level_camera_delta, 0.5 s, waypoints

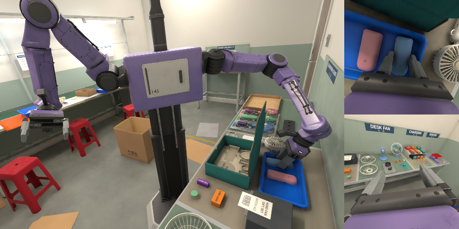R -424 233 446, 47 21 -85, -78 -34 -52, 94. L 438 552 589, -37 91 17, 41 0 91, 44. Base. Camera 574, -4 41 91, 99 11 0

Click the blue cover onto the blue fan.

R500500500 L503462503500500500490 B500500500
